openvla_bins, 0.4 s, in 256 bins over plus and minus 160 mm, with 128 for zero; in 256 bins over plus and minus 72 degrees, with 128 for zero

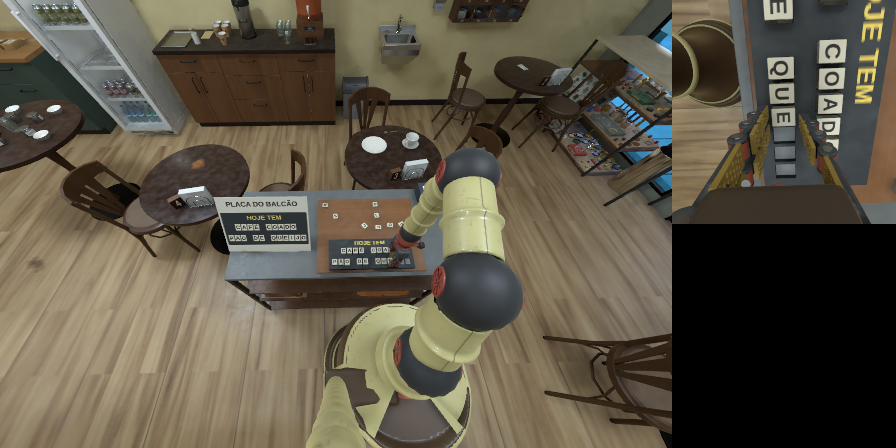R 272 171 1079, -4 51 86, -3 -86 51, 38. Base. Head -2 59. Camera 1070, 0 -51 -86

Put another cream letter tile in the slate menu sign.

129 122 120 128 128 128 69 128 128 128 128 128
